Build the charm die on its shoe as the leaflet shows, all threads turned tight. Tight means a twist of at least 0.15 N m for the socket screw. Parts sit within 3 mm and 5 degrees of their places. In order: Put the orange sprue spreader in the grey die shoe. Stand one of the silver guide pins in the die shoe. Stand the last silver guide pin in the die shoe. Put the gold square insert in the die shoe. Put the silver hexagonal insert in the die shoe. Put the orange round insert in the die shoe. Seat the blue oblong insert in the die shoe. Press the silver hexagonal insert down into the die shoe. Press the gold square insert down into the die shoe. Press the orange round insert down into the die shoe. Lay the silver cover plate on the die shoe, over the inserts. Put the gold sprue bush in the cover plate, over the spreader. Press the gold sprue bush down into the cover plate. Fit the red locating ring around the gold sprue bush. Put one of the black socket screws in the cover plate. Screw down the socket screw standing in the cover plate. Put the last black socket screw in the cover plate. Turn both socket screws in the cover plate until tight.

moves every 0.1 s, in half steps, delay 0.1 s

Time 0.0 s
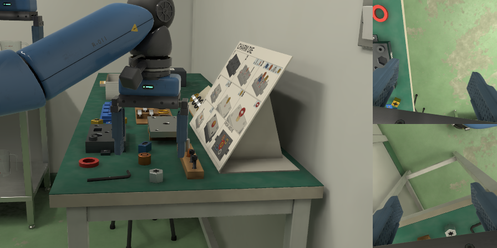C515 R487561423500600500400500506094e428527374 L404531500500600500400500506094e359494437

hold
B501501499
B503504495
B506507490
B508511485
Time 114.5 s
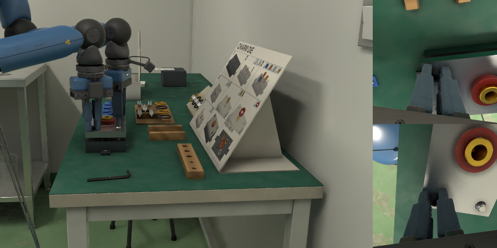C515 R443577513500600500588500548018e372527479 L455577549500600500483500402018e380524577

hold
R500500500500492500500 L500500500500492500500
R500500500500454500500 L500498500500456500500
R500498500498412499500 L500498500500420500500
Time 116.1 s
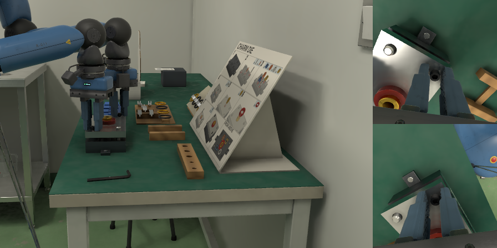C515 R444577513500600500402500520019e372527479 L455577549500600500588500548019e380524577

R500500500498390499500 L499500502500400500500
R498500499500390500500 L500498500500398500500
R500498500500390500500 L500498500500398500500
R500498500500398500500 L500500500498400499500
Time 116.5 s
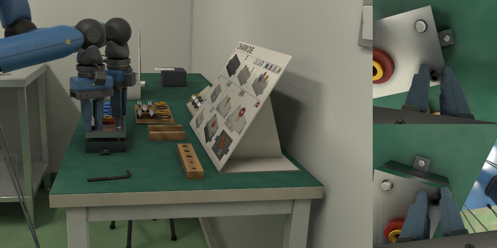C515 R444577513500600500426500433019e372527479 L455576549500600501520499598019e380524577

R500500500500436500500 L500500500498400499500
R500500500500476500500 L500500500500406500500
L500498500500440500500
hold
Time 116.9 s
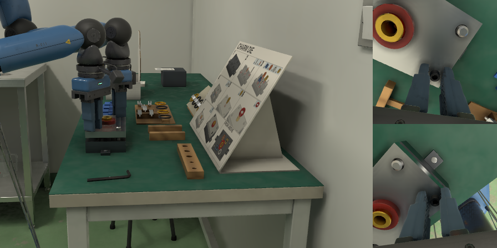C515 R444577513500600500458500409019e372527479 L455577549500600500452500588019e380524577

L500500500
R499500502500502500481 L500500500500500500481
hold
hold
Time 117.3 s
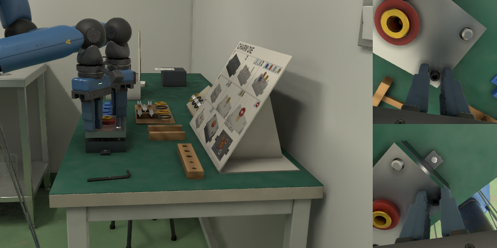C515 R444577513500600500457500410019e372527479 L455577549500600500449500586019e380524577

R500498500
hold
hold
R500498500500506500500 L500500500500508500500
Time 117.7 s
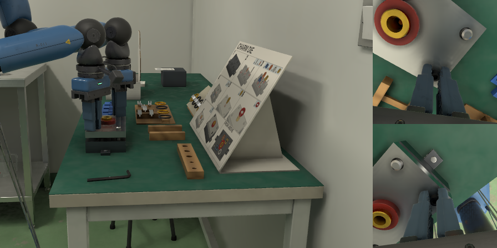C515 R443577513500600500457500410012e372527479 L455576549500600500449500586011e380524577

R500498500500546500500 L500500500500544500500
R500500500501588498500 L500500500500580500500
R500500500501606498500 L500500500500596500500
R500500500500610500500 L500500500500600500500
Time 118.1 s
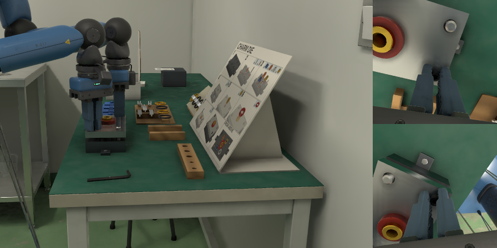C515 R443577513501600500422500437012e372527479 L455576549500600500488500599011e380524577

R500500500500610500500 L500500500500602500500
R500500500502610501500 L500500500502602501500
R500500500502610501500 L500500500502602501500
R500500500500610500500 L500500500502600501500
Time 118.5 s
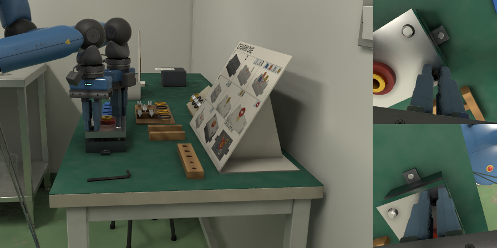C515 R443577513500600500401500516012e372527479 L455577549500600500561500580011e380524577

R502500501500610500500 L500500500500600500500
R502500501500610500500 L500500500500602500500
R502500501500610500500 L500500500500602500500
R502500501500610500500 L500500500500600500500
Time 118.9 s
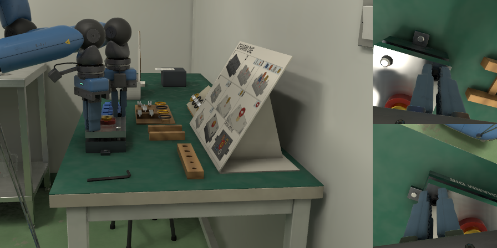C515 R443577513500600500446500584012e372527479 L455577549500600500599500515011e380524577

R502500501501610498500 L500500500502600501500
R502500501501610498500 L500500500503600500500
R500500500500610500500 L500500500500602500500
R500500500500610500500 L500500500500602500500
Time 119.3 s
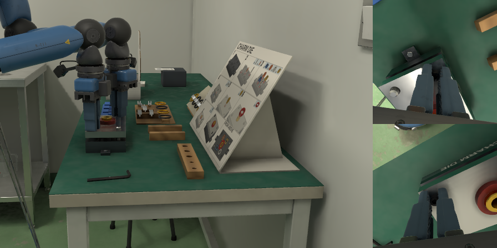C515 R443577513500600500526500597012e372527479 L455577549500600501582500442011e380524576

R500500500501610498500 L500500500500602500500
R500500500501602498500 L500500500500600500500
R501500498502564501500 L500500500502600501500
L500500500502594501500
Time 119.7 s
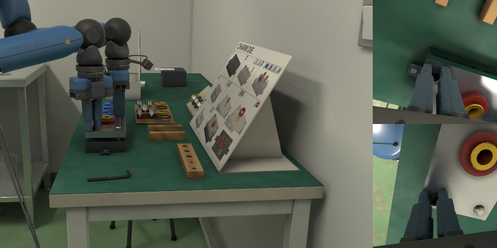C515 R443577513500600500586500552012e371527479 L455577549500600500519500402011e380524577

L500500500500558500500
R500500500498500499500 L500500500500520500500
hold
hold
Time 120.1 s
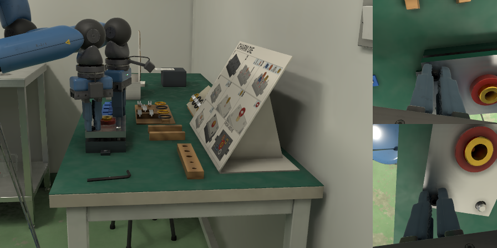C515 R443577513500600500588500548012e372527479 L455577549500600500483500401011e380524577

R501500498500500500510 L500500500500500500510
R501500498500500500507 L500500500500500500508
hold
hold
R500498500500492500500 L500500500500492500500
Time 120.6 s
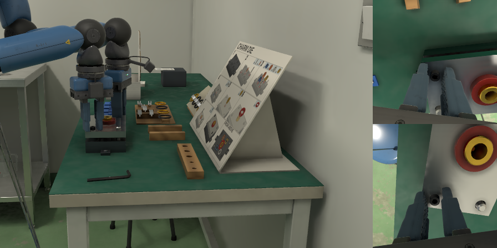C515 R444577513500600500588500548022e372527479 L455577549500600500483500401021e380524577

R499498502500452500500 L500500500500458500500
R499498502500412500500 L500500500500420500500
R500500500500394500500 L500498500500402500500
R500500500500390500500 L500498500500400500500
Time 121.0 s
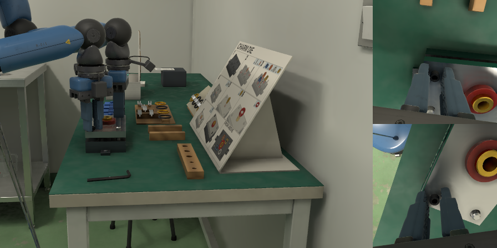C515 R444577513500600500566500575019e372527479 L455577549500600500514500401019e380524577

R500500500500390500500 L500500500498398499500
R500500500500390500500 L500500500498398499500
R500500500500390500500 L500500500500400500500
R500498500500390500500 L500498500500400500500
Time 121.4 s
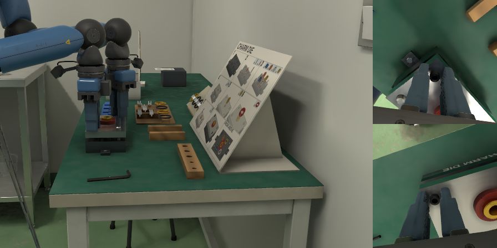C515 R444577513500600500489500599019e372527479 L455577549500600500579500439019e380524577

R500498500498390499500 L500498500500400500500
R500498500498390499500 L500500500500398500500
R500500500500390500500 L498500499500398500500
R500500500500390500500 L498500499500398500500
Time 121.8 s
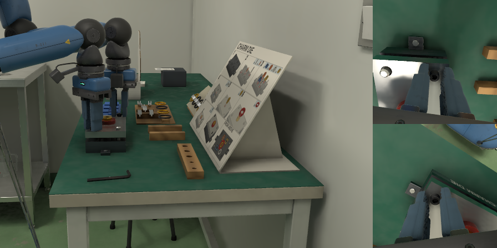C515 R444577513501600500419500558019e372527479 L455577549500600500599500511019e380524577

R500500500498390499500 L500500500500398500500
R498498499498390499500 L500498500498400499500
R498498499500390500500 L500498500498400499500
R500500500500390500500 L499500502500398500500
